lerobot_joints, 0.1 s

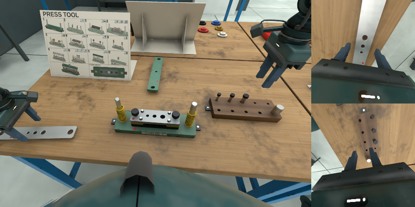R joints 93 70 -79 102 -86 103 -46, 431 -368 1042, 0 0 -100, 98 -18 0, 36. L joints 108 73 -124 103 -89 72 -65, 417 401 894, 0 0 -100, -100 7 0, 72. Torso joints 396. Base. Head -5 48. Camera 108 -7 1322, 67 -6 -74, -9 -100 0
{"right_j1.pos": 92.5, "right_j2.pos": 69.6, "right_j3.pos": -78.6, "right_j4.pos": 102.4, "right_j5.pos": -86.0, "right_j6.pos": 103.1, "right_j7.pos": -46.3, "right_grip.pos": 33, "left_j1.pos": 108.0, "left_j2.pos": 72.7, "left_j3.pos": -124.3, "left_j4.pos": 103.0, "left_j5.pos": -88.5, "left_j6.pos": 72.0, "left_j7.pos": -65.5, "left_grip.pos": 65, "t1.pos": 395.5, "forward.pos": 0.0, "left.pos": 0.0, "turn_left.pos": 0.0, "pan.pos": -5.0, "tilt.pos": 47.9}

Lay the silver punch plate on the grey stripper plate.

{"right_j1.pos": 92.5, "right_j2.pos": 69.6, "right_j3.pos": -78.6, "right_j4.pos": 102.4, "right_j5.pos": -86.0, "right_j6.pos": 103.1, "right_j7.pos": -46.3, "right_grip.pos": 33, "left_j1.pos": 107.4, "left_j2.pos": 72.5, "left_j3.pos": -124.4, "left_j4.pos": 103.0, "left_j5.pos": -88.8, "left_j6.pos": 71.3, "left_j7.pos": -64.8, "left_grip.pos": 65, "t1.pos": 395.5, "forward.pos": 0.1, "left.pos": 0.0, "turn_left.pos": 0.0, "pan.pos": -5.0, "tilt.pos": 47.9}
